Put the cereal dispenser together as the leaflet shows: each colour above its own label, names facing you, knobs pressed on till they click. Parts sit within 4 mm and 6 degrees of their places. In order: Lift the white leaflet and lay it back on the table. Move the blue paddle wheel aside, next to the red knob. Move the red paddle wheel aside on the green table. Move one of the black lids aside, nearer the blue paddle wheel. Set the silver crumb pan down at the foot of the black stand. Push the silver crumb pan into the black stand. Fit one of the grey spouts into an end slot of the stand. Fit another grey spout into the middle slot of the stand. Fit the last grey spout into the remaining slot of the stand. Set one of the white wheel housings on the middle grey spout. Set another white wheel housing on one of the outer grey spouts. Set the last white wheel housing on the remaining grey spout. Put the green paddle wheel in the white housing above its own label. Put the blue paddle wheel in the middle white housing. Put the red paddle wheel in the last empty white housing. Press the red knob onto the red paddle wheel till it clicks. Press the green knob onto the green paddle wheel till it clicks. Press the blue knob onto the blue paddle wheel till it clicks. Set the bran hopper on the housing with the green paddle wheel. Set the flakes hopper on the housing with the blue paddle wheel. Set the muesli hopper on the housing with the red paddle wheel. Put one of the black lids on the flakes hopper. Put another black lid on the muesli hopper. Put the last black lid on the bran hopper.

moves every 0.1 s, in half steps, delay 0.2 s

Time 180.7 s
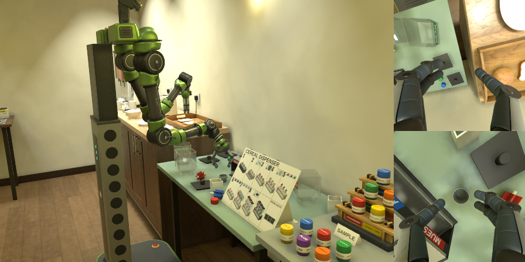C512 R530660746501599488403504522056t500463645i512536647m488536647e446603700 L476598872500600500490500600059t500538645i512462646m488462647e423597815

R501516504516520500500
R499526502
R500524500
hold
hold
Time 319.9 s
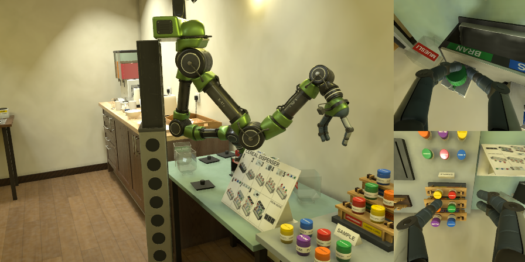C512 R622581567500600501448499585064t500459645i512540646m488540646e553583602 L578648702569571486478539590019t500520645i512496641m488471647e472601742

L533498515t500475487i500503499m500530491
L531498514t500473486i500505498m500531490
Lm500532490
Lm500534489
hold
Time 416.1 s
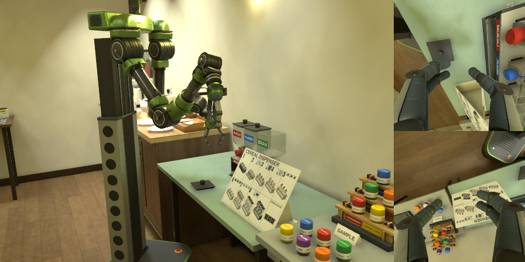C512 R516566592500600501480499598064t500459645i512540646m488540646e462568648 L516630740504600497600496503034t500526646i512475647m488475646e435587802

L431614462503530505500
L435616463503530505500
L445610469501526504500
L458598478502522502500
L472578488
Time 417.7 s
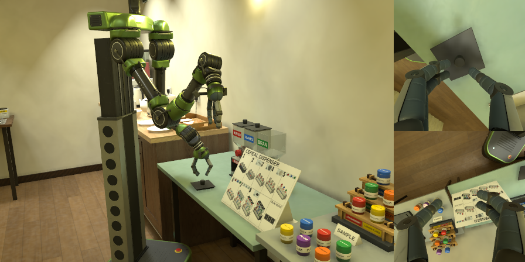C512 R516566592500600501480499598064t500459645i512540646m488540646e462568648 L500668731500600500597500477034t500526646i512475647m488475646e438587804

L500550502t500496500i500505500m500504500
L500536502t500495500
L500524502t500495500i500506500m500504500
Lt500495500i500506500m500504500
Lt500495500i500506500m500504500
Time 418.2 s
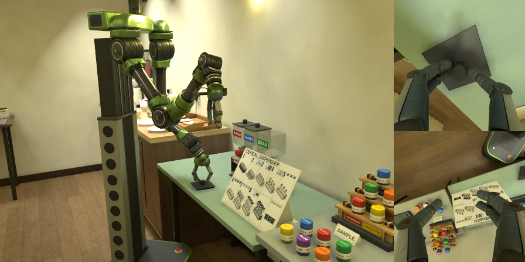C512 R516566592500600501480499598064t500459645i512540646m488540646e462568648 L500678731499600500597501477027t500523646i512479647m488478646e440588801

L498502502t500495500i500506500m500504500
Lt500500499i500501500m500504501
Lt500500499m500504500
Li500500499m500505500
L500496502t500497499i500503499m500502499
L500474500t500490497i500508498m500506498
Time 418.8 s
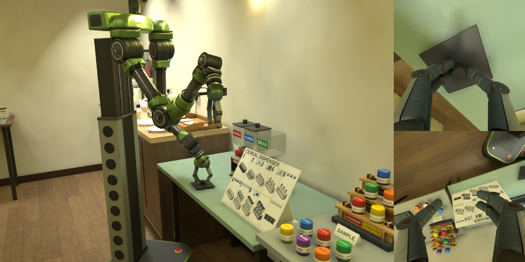C512 R516566592500600501480499598064t500459645i512540646m488540646e462568648 L500679731499600500597501477020t500520645i512483647m488484647e440588801

L504446501500498500500t500487496i500511497m500508497
L515412499495496503500m500508497
L528388496491496504500m500509497
L542376495486494507500t500488495i500512495m500510496
L555370492484494509500t500487495i500513495m500511496
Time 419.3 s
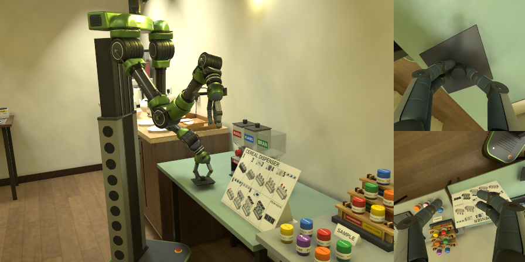C512 R516566592500600502480499598064t500459645i512540646m488540646e462568648 L502668730498600498598501478017t500518645i512484647m488485647e438587803

L566370490484494509500t500485494i500514494m500512495
L572370490484494509500i500514495
L576372489484494509500
L576376489484494509500
L579376487484494509500
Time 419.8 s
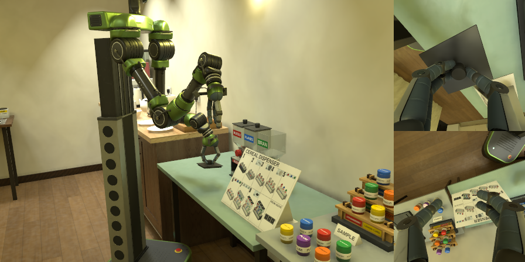C512 R516566592500600502480499598064t500459645i512540646m488540646e462568648 L514644728493599487598505482016t500518645i512484647m488485646e439588799

L581376486486496509500
L582378482488496509500
L583380478491498510500
L584380474495498511500
L585380470500496510500
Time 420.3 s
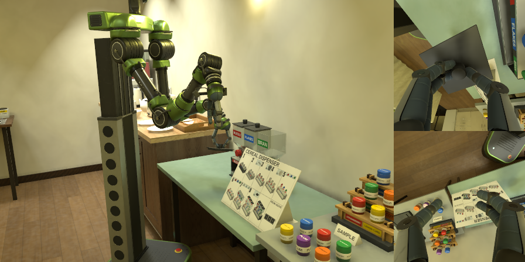C512 R516566592500600501480499598064t500459645i512540646m488540646e462568648 L530620724487597477598509485016t500518645i512484647m488485646e451588788

L586382464504496509500
L587386458507494506500
L590392455510494502500
L597398454513494497500
L604412456516496493500
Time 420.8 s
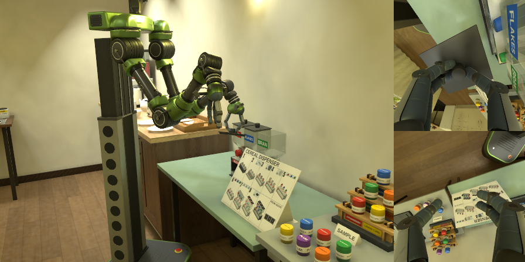C512 R516566592500600501480499598064t500459645i512540646m488540646e462568648 L547599717482596479598515488016t500518645i512484647m488485646e475582773

L616428461517498489500
L627450465518498486500
L636468471516500483500
L641488477517500481500
L637506482517502481500
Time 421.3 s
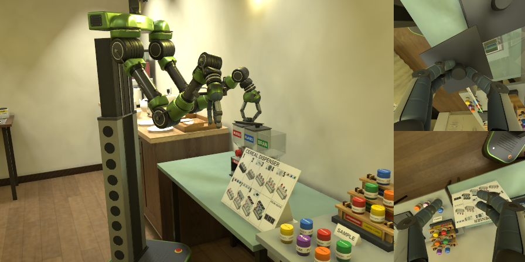C512 R516566592500600501480499598064t500459645i512540646m488540646e462568648 L572586708490599490599510491016t500518645i512484647m488485646e494569759

L618524488516502483500
L588538491514502485500
L554546498
L527546500
L507534504
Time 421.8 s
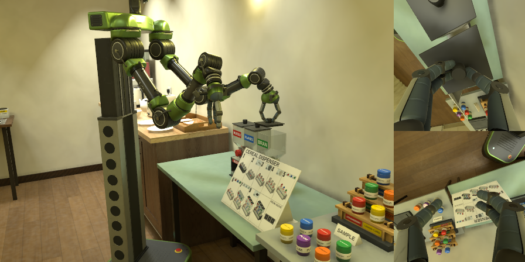C512 R516566592500600501480499598064t500459645i512540646m488540646e462568648 L591590706498600500600502490016t500518645i512484647m488485646e505558753

hold
hold
hold
hold
hold
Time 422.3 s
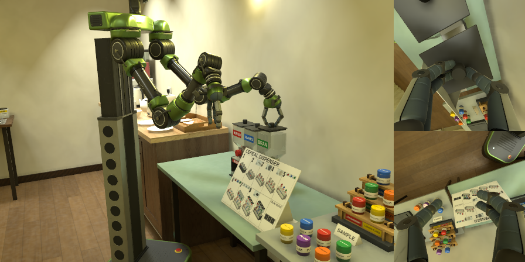C512 R516566592500600502480499598064t500459645i512540646m488540646e462568648 L593594706499600500600501490016t500518645i512484647m488485646e504558753

L499500504497500493500
L497504503495502487500
L497510503493502484500
L497514505495502487500
L492514506
L488510508
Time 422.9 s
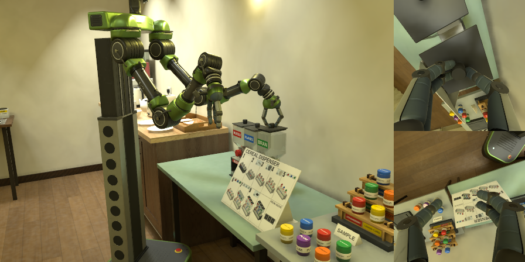C512 R516566592500600502480499598064t500459645i512540646m488540646e462568648 L593596706506600498599494490016t500518645i512484647m488485646e501562755

L488508506500500502500
L493506505503500507500
L497506503504500511500
L502508502505500513500
L504510501503500513500
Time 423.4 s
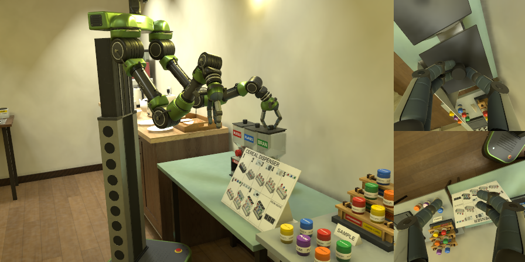C512 R516566592500600502480499598064t500459645i512540646m488540646e462568648 L592598706506600498599494489016t500518645i512484647m488485646e500563756

L506512499
L504508501501500504500
L502504502502500502500
hold
hold
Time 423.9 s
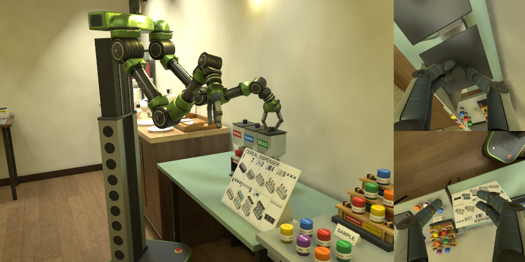C512 R516566592500600501480499598064t500459645i512540646m488540646e462568648 L593600706499600500599501489016t500518645i512484647m488485646e504560754

L500498502
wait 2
Lt500489496i500511496m500509497
Lt500496499i500504499m500503499
Lt500501500i500499500m500499500
Lt500502500i500498500m500498500
Lt500503500i500497500m500497500
Lt500503500i500497500m500497500
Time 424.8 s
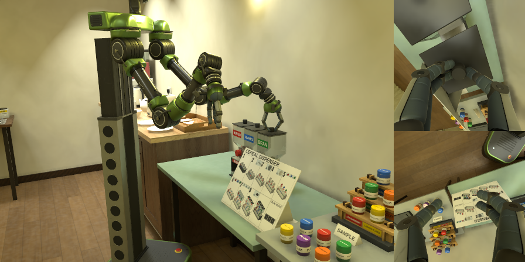C512 R516566592500600502480499598064t500459645i512540646m488540646e462568648 L593600706498600500599502489021t500521645i512482647m488483647e504559754

hold
Lt500500499i500497500m500497500
L497494503t500499500
L497474503t500500501
L498450510500498500500t500501501
L496428534498492500500i500500499
L494418564500486500500
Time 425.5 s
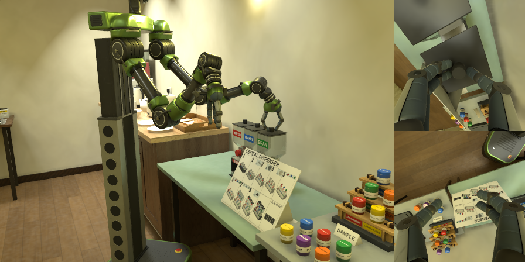C512 R516566592500600502480499598064t500459645i512540646m488540646e462568648 L593598706499600500599501489027t500522646i512478647m488479647e504559754

L490426598500482500500
L487438620500480502500
L484450634500480502500
L483458638500480502500
L485464640502480500500
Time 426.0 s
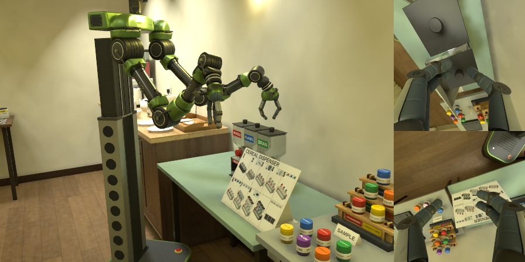C512 R516566592500600502480498598064t500459645i512540646m488540646e462568648 L591584723499600499600501500027t500523646i512478646m488479647e504563761

L485468640502480500500
L485470640502478500500
L485470640500478500500
L482470642500480500500
L482470642500480500500
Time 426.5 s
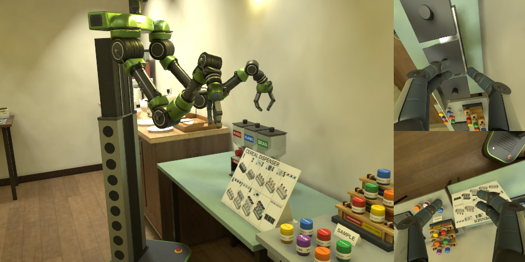C512 R516566592500600502480498598064t500459645i512540646m488540646e462568648 L589578749499600500599501514027t500523646i512478646m488479647e502568771

L482470642502480500500
L484472636502480500500
L485474620502482500500
L486480597500486500500
L490486563
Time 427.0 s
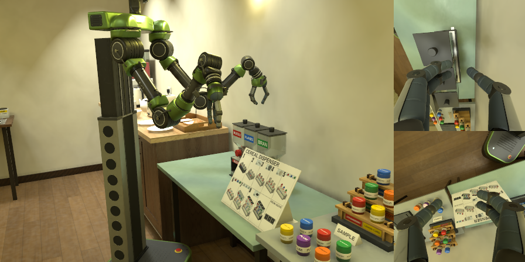C512 R516566592500600501480499598064t500459645i512540646m488540646e462568648 L586572777499600499596501528027t500523646i512478646m488479647e502570782

hold
hold
hold
L498498502
hold
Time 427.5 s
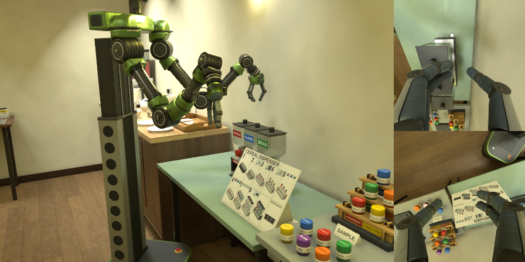C512 R516566592500600501480499598064t500459645i512540646m488540646e462568648 L585571783499600499595501530027t500523646i512478646m488479647e502570785

hold
hold
hold
hold
hold
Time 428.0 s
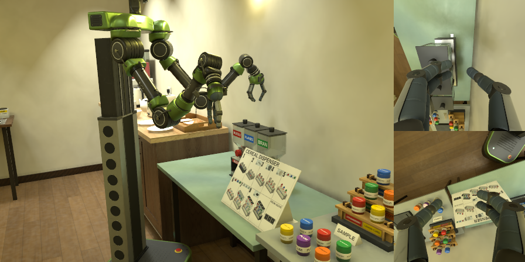C512 R516566592500600501480499598064t500459645i512540646m488540646e462568648 L585571783499600499595501530027t500523646i512478646m488479647e502570785

hold
hold
hold
hold
hold
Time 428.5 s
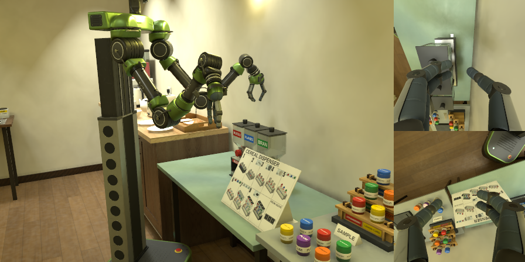C512 R516566592500600501480499598064t500459645i512540646m488540646e462568648 L585571783499600499595501530027t500523646i512478646m488479647e502570785

done
